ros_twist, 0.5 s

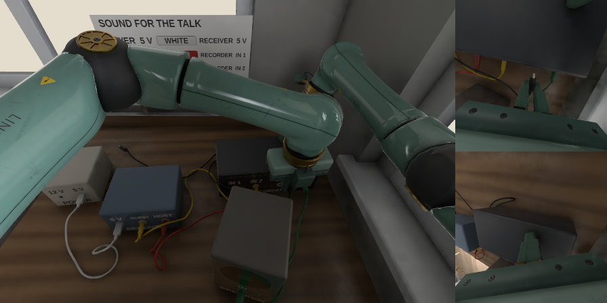R 650 -39 890, -13 38 -92, 57 -72 -38, 0. L 505 -57 871, 17 -3 -99, 31 -95 8, 10. Base. Head 13 45. Camera 193 18 1264, 69 15 -70, 22 -98 0

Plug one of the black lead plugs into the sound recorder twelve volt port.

right_twist: {linear: {x: 0.000, y: -0.001, z: -0.010}, angular: {x: 0.00, y: 0.00, z: 0.00}}
right_gripper: {position: 0.000}
left_twist: {linear: {x: 0.011, y: 0.005, z: -0.075}, angular: {x: 0.01, y: 0.00, z: -0.01}}
left_gripper: {position: 0.000}
cmd_vel: {linear: {x: 0.000, y: 0.000}, angular: {z: 0.000}}
head: {pan: 0.00, tilt: 0.00}
